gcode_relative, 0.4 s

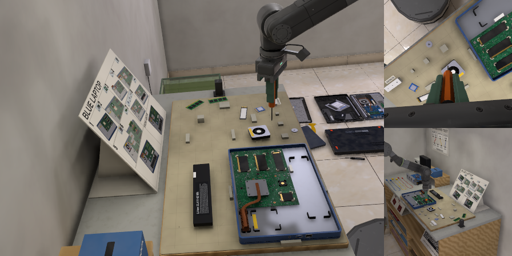R 507 175 157, -1 0 -100, 7 100 0, 17. Base. Camera 226 1138 724, 42 -72 -55, -89 -44 -10

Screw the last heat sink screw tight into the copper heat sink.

G91 G1 X27.5 Y-108.0 Z-9.8 A0.3 B-0.4 C16.9 S0.2
